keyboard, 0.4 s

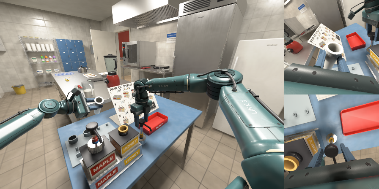R -3 351 464, -1 100 0, 73 0 69, 56. L -238 258 506, 58 28 76, 50 61 -61, 33. Base. Camera 497, 0 38 93, 100 0 0

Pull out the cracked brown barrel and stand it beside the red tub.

R> a14 r53 s14 z4 L> x33
